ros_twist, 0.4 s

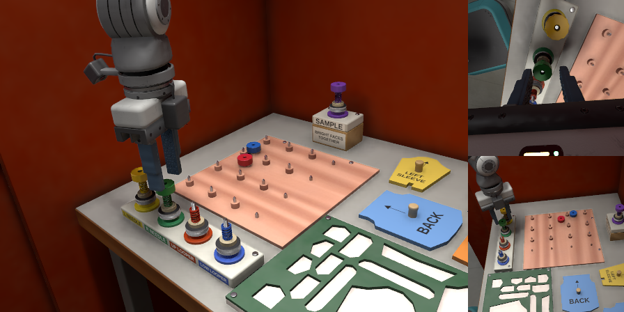R 486 -3 87, 0 0 -100, 99 -17 0, 37. Base. Camera 7 -243 368, 86 25 -45, 23 -97 -9

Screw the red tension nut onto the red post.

twist: {linear: {x: 0.119, y: -0.041, z: 0.009}, angular: {x: 0.00, y: -0.02, z: 0.69}}
gripper: {position: 0.037}
cmd_vel: {linear: {x: 0.000, y: 0.000}, angular: {z: 0.000}}
